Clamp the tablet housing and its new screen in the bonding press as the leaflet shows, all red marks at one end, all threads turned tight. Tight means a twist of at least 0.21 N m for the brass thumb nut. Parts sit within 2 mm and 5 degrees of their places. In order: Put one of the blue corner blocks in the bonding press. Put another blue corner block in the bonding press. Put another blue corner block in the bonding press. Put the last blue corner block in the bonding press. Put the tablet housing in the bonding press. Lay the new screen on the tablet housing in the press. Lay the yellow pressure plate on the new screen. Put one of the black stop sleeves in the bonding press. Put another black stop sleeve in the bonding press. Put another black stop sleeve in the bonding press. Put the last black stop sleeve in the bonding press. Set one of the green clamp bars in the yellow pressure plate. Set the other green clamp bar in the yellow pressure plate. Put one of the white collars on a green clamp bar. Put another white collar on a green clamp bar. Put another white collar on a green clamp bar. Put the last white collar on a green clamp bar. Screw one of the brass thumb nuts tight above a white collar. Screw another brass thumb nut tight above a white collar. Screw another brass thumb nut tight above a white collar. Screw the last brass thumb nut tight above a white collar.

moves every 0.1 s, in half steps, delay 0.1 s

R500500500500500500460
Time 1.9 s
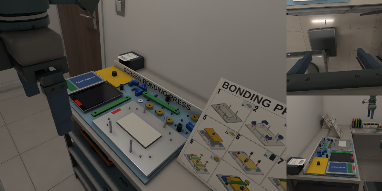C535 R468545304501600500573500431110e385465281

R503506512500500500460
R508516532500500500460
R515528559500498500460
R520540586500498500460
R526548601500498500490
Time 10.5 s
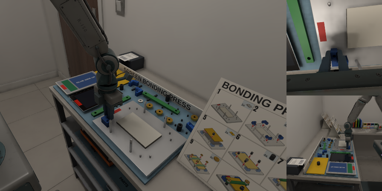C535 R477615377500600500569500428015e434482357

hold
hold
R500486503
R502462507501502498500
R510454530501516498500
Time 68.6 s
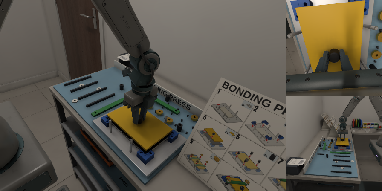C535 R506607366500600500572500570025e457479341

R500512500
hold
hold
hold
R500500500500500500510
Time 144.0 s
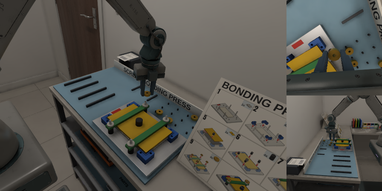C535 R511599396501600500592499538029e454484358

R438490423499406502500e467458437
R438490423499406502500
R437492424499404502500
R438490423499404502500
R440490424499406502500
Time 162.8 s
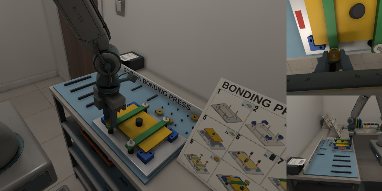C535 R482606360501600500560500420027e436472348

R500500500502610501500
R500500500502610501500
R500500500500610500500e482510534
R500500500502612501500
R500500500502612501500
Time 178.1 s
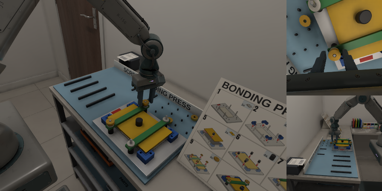C535 R512605390500600500419500442039e442494380

R500500500500384500500
R500498500500384500500
R500500500500382500500
R498500499500382500500
R500500500502382501500
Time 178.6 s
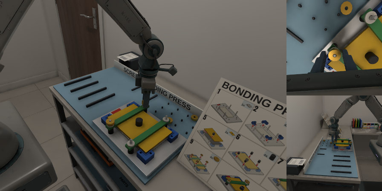C535 R512605390501600500516500401039e448489370

R500500500502382501500e522492471
R500500500500384500500
R497500500498384499500
R498500499500382500500
R501500498500382500500
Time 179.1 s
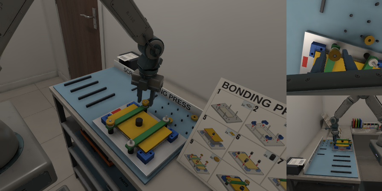C535 R511605391501600500595499470039e454486362

R503500500500382500500
R500500500500382500500
R500500500500384500500
R500498500500384500500
R500500500500382500500
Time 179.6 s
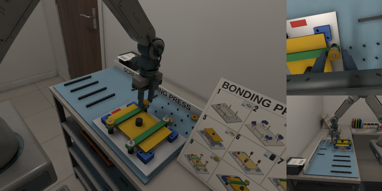C535 R512605390501600500569499572039e460486352

R500500500500382500500
R500500500500382500500e519504474
R500500500500382500500
R498500499499392502500
R498500499499434502500
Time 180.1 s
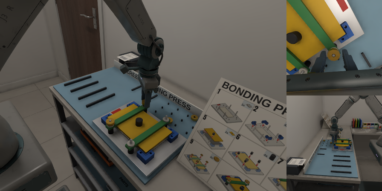C535 R512605391501600500466500594039e466486344

R500500500500476500500
hold
hold
R500500500502502501495
hold
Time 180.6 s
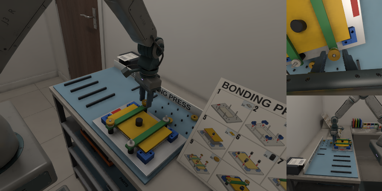C535 R512605390500600500448500585039e468487342

R500500500500500500500
R501500498500500500495
hold
R500500500500500500495
hold
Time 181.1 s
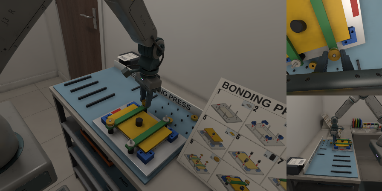C535 R512605390500600501448500585029e468487341

hold
R500500500500508500500
R500500500500550500500
R500500500500594500500
R500500500498614499500
R500500500498618499500
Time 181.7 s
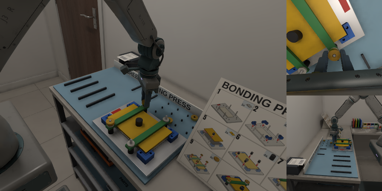C535 R512605390500600501482499598028e466487344

R500500500500620500500
R500500500500620500500
R500500500500618500500e471500538
R500500500500618500500
R500500500498620499500
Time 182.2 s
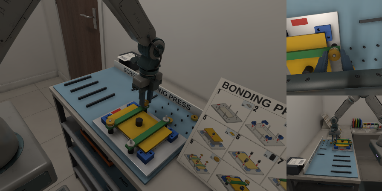C535 R512605390500600501581499559028e460486353

R500500500498618499500
R500500500500618500500
R500500500500618500500
R500500500500620500500
R500500500500620500500
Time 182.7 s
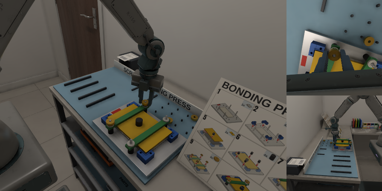C535 R512605390500600500588500453028e453487362

R500500500500618500500
R500500500500618500500
R500500500500618500500e474514541
R500500500500618500500
R500500500500620500500
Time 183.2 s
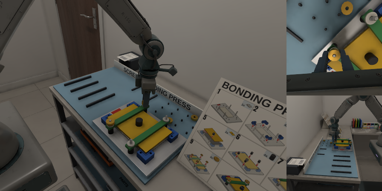C535 R512605390500600501496501400028e447489371

R500500500500620500500
R500500500500618500500
R500500500500618500500
R500500500499618502500
R500500500499618502500e476532542
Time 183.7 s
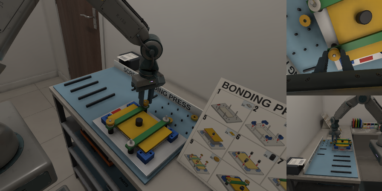C535 R512606390501600501408501461028e441494381

R500500500500620500500
R500500500500620500505
R500500500500618500500
R500500500498618499500
R500500500500620500500e479540534
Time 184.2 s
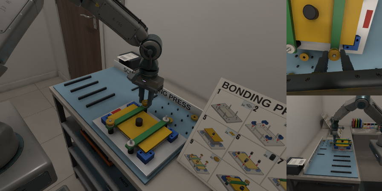C535 R512606390500600501425500566028e435502391

R500500500500610500500
R500500500499568502500
R500500500499524502500
R500500500500504500500
hold
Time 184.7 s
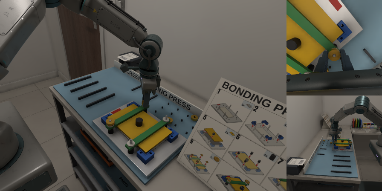C535 R512606390500600501491499600028e432509396

R500500500500500500511
hold
hold
hold
R500500500500492500500
R500500500500452500500
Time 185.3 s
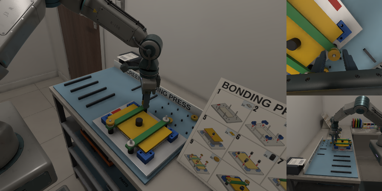C535 R512606390500600501491499600039e432509396

R500498500500412500500
R501498498500392500500
R501500498501388498500e515470474
R500500500501388498500
R500500500500388500500
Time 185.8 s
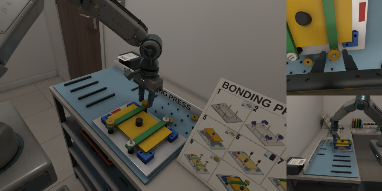C535 R512606390500600501424500565039e435503391

R501498498500388500500
R500500500500388500500
R499500502500388500500
R500500500500388500500
R501498498500388500500e519480469
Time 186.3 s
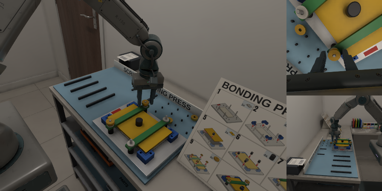C535 R512606390500600500406500466039e441495382

R500498500500390500500
R499500502500390500500
R500500500500388500500
R500500500500388500500
R500500500500388500500
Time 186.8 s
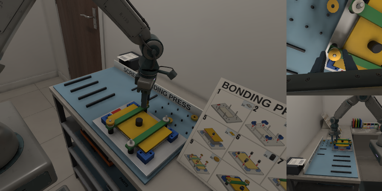C535 R512606390501600500484500401039e447490372

R500500500500388500500
R500500500500388500500e521492473
R500500500500390500500
R498500499499390502500
R500500497499388502500
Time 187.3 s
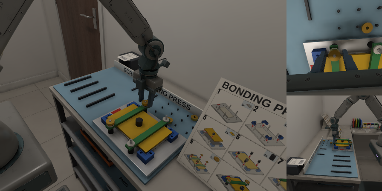C535 R512606391501600500578500437039e452487364

R500500500500388500500
R500500500500388500500
R500498500500388500500
R500498500502390501500
R500500500502396501500e517500475
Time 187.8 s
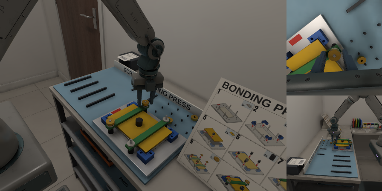C535 R512605390501600500593499537039e458486355

R500500500500436500500
R499500502500478500500
hold
R501500498
R501500498500500500495
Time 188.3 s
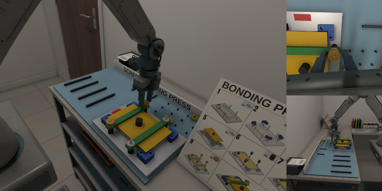C535 R512605390500600500564500577039e461486352

hold
R501500498500500500495
hold
R500500500500502500495
hold
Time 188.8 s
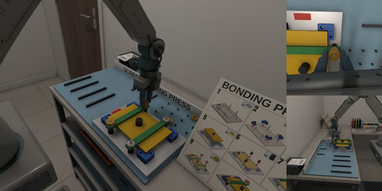C535 R512605390500600500563500577029e461486351

R500500500500508500495
R500500500500546500500
R500500500500588500500
R500500500500606500500
R499500502498610499500
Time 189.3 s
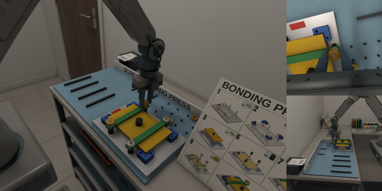C535 R512605390500600501586500551028e459486354

R499500502498610499500
R500500500500610500500
R500500500500610500500
R500500500500612500500
R502500501500612500500e475508536
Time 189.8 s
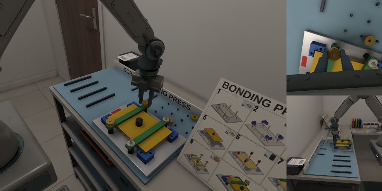C535 R512606390500600500588500452028e454487362

R502500501500610500500
R502500501500610500500
R502500501500610500500
R502500501498610499500
R502500501498610499500
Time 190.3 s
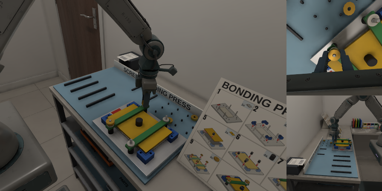C535 R512606390500600501502501400028e448489371

R502500501500612500500
R500500500500612500500e477520537
R500500500500610500500
R500500500500610500500
R500500500500610500505
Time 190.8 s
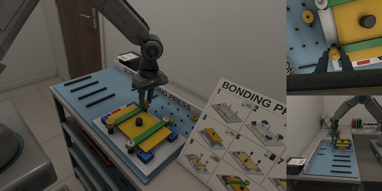C535 R512606390500600500414500449028e442494380

R501500498498610499500
R500500500500610500500e477532537
R500500500500612500500
R500500500500612500500
R500500500499610502500
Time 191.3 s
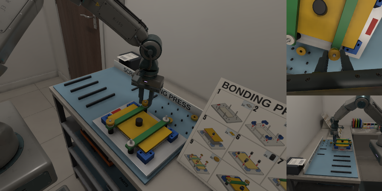C535 R512606390500600501413500549027e436501390

R500500500499610502500
R500500500500606500500
R500500500500588500500e485530524
R500500500500564500500
R500500500500536500500
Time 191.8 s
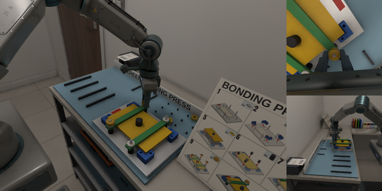C535 R512606390500600501490499599027e432509397

hold
hold
R500500500500504500512
hold
hold
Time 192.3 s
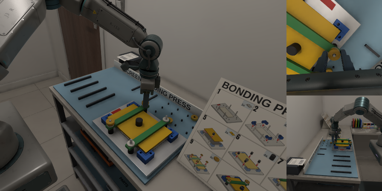C535 R512606390501600501505499600040e432511398

hold
R500496500500498500500
R504476498500492500500
R514456495500478500500
R533466490500448500500
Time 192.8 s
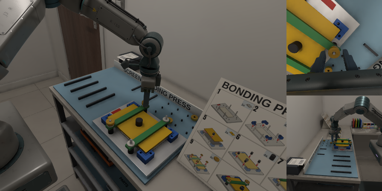C535 R512602390501600501501499600040e431510397

R550488483500418500500
R563504480500400500500
R566512480500394500500e570500470
R564536478500394500500e574516476
R560558480501400498500e574524476
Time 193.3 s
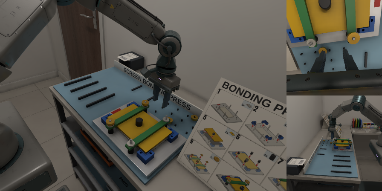C535 R527601385500600500427500568040e445506389

R550554483501418498500e561524479
R534540488501442498500
R516520495500470500500
R506506499500490500500
hold
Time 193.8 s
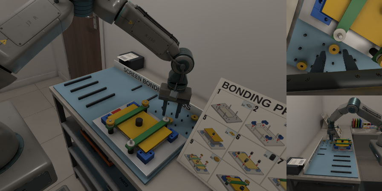C535 R537612382500600500402500519040e459512384

hold
hold
hold
R500516497500502500500
R500532497500504500500
R501536498
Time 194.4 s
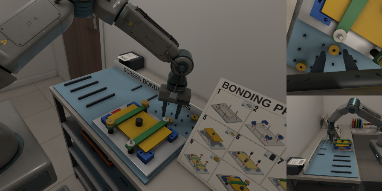C535 R537615382500600500402500520040e460512384

R502530501
R500518500
hold
hold
hold
R500500500500500500495
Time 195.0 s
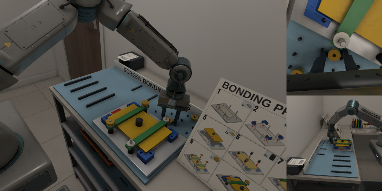C535 R537620382500600501402500521040e462516385

hold
hold
R500500500500500500495
hold
R500500500500500500495
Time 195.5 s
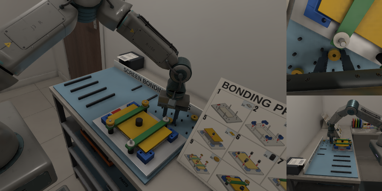C535 R537620382500600501402500521030e462516385

hold
hold
R500486500
R500464500500498500495
R498438499500486500500
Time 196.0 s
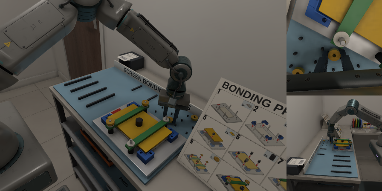C535 R537618382500600501402500521029e461515385

R498418496500466500500
R496420495500442500500
R496442495500420500500
R495468494500406500500e497466470
R495486494500402500500e501474473
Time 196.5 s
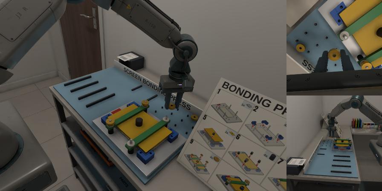C535 R536600381500600501405501470029e458503378

R495494494500400500500e506476469
R495494494500400500500e509476469
R495494494500402500500
R494496495500402500500
R495496494500400500500
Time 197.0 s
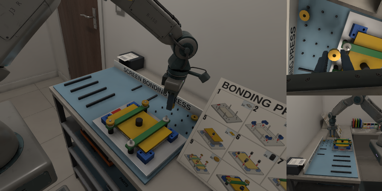C535 R535598379500600500468500405029e459496370

R495494494500400500500
R495494494500400500500
R496496495500400500500
R495496494500402500500
R495494494500402500500e505488471
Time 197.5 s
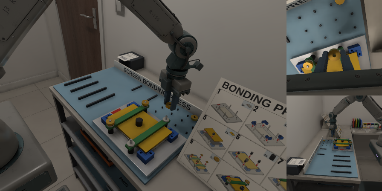C535 R533597377500600500558500419029e461491361

R495494494500400500500e506490472
R494496495500400500500e507490470
R495496494502400501500e509488469
R495496494502400501500e509490469
R494494495500402500500
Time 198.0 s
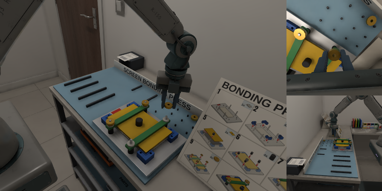C535 R532596376500600501600500499029e463488352

R494494495500402500500
R495496494501400498500
R496496492501400498500
R496494492500400500500
R496494492500400500500
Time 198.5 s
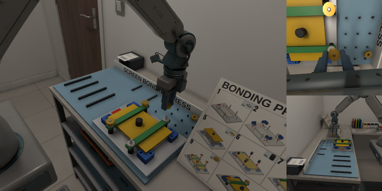C535 R531595374501600501560499580029e465485343

R497498490500402500500
R501498488500404500500
R504498488500416500500
R503498490500436500500
R502500494500460500500e509504474
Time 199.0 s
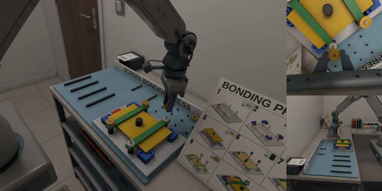C535 R531594371501600500478500598029e468485335

R501500498
R501500498502496501500
hold
R500498500500500500500
R500508500
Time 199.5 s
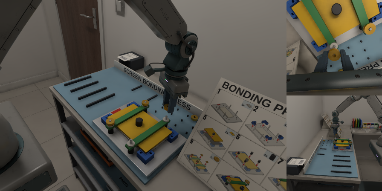C535 R531594371500600501466499594029e469486331

R500524500498500499500e515510494
R501534498e522516491
R501532498
R499524502
R499518502
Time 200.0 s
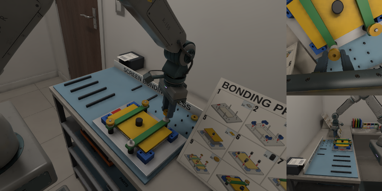C535 R531601371501600500466500594029e473488330

R498516499
R498518499
R500514500500528500500
R500508500500574500500
R500502500500606500500
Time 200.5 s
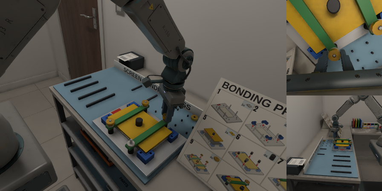C535 R531605370500600500481500598029e474490332

R500502500500618500500
R500502500500620500500
R500502500500620500500
R500502500500620500500
R500502500500620500500
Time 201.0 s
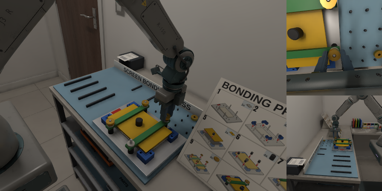C535 R531605371500600501579499561029e470489341

R500502500500618500500
R500502500500618500500e482504544
R500502500500620500500
R500502500500620500500
R500502500500620500500
